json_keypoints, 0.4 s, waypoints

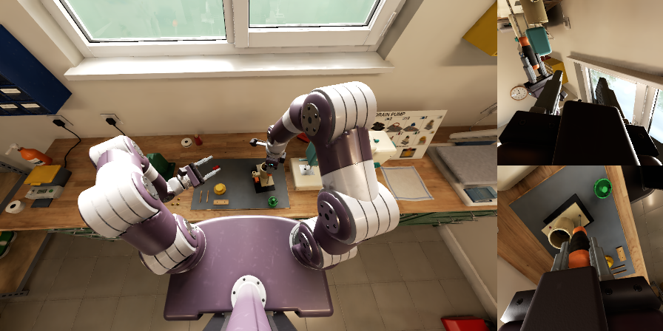R 379 -106 254, 2 0 -100, -96 28 -2, 29. L 393 145 263, 60 -80 -7, 76 54 35, 54. Base. Camera 9 0 889, 52 -1 -86, -2 -100 0
{"right": {"points": [376.7, -106.3, 373.8, 402.5, -112.9, 254.3, 355.6, -99.1, 253.4]}, "left": {"points": [321.4, 241.2, 271.6, 421.6, 165.6, 276.2, 365.0, 125.3, 250.3]}, "base": [0.0, 0.0, 0.000]}

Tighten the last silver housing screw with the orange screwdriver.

{"right": {"points": [376.8, -106.1, 380.3, 389.1, -105.7, 260.5, 368.7, -105.3, 260.1]}, "left": {"points": [322.4, 241.1, 271.3, 422.6, 165.5, 275.9, 365.9, 125.2, 250.0]}}
